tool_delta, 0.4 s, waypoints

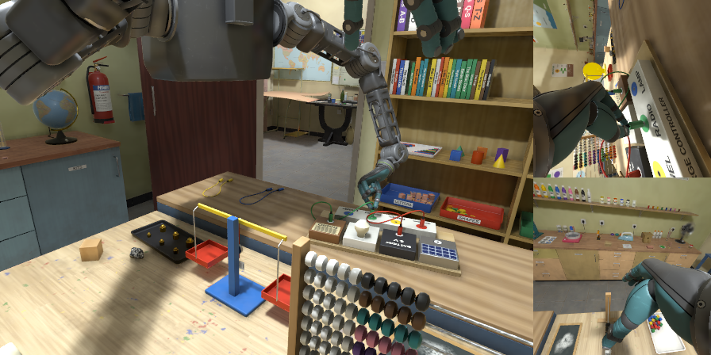R 129 -27 369, 39 89 22, 53 -1 -85, 96, tips 15 -12 123, 21 106 124, 4 106 125, -13 107 122. L 362 449 1033, 0 66 -75, 100 -1 0, 0, tips 14 -37 124, 16 -53 126, 6 -45 63, -10 -43 56. Base. Camera 539, 1 33 95, 100 -2 0

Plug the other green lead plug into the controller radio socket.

R500500500 L509498507500501500500t502488496i502513495m500500500r500500500 B500500500
